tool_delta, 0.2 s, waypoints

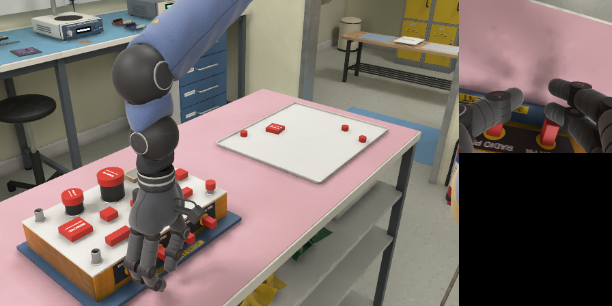R -122 566 631, -2 100 -3, -50 -4 -87, 26, tips 0 -25 177, 15 24 178, -15 22 178. Base. Camera 616, 0 46 89, 100 0 0

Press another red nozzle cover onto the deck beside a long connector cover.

R500500500500500500501t500500500i500500500m500502500 B500500500
